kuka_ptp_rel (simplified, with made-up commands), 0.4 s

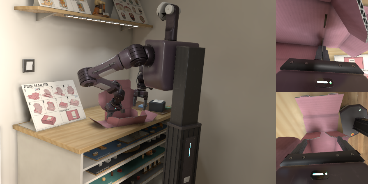R joints 81 37 -99 98 -72 -7 58, 456 -122 102, 0 9 -100, -100 -3 0, 106. L joints 54 42 -90 106 -41 -58 128, 485 119 44, 54 2 -84, -3 100 0, 2. Torso joints 769. Base. Camera -1112 1118 569, 78 -60 -18, -60 -79 7

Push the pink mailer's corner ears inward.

R: PTP_REL {A1 -1.25, A2 0.20, A3 -0.19, A4 2.36, A5 0.14, A6 -2.41, A7 3.28}
L: PTP_REL {A1 -0.15, A2 -0.25, A3 0.52, A4 -0.22, A5 -0.98, A6 0.10, A7 0.41}
L: GRIP(0.0)
